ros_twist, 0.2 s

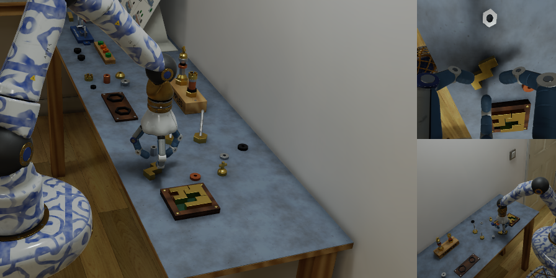R 401 234 38, 1 0 -100, 88 -48 0, 43, tips 0 -29 133, 26 15 133, -25 14 133. Base. Camera 194 -1118 881, 21 85 -49, 98 -19 8

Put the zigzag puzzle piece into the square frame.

twist: {linear: {x: 0.003, y: -0.003, z: -0.022}, angular: {x: 0.00, y: 0.00, z: -0.02}}
gripper: {position: 0.040}
thumb: {thumb_x: 0.000, thumb_y: 0.020, thumb_z: 0.001}
index: {index_x: -0.013, index_y: -0.008, index_z: -0.001}
middle: {middle_x: 0.016, middle_y: -0.005, middle_z: 0.000}
cmd_vel: {linear: {x: 0.000, y: 0.000}, angular: {z: 0.00}}
